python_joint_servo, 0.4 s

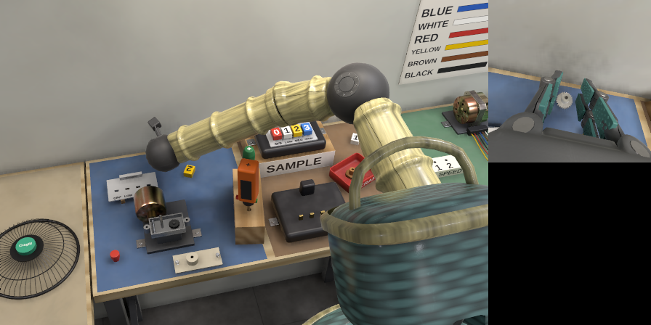R joints 108 1 49 81 58 57 109, 953 125 900, 76 -12 -64, -15 -99 1, 36. Torso joints 619. Camera -137 248 1950, 66 -21 -72, -29 -96 1
arm.servo_j([1.882, 0.014, 0.862, 1.409, 1.013, 0.997, 1.898])
arm.gripper.move(0.036)
torso.move(0.619)

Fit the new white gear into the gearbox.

arm.servo_j([1.875, 0.013, 0.860, 1.401, 1.007, 0.992, 1.898])
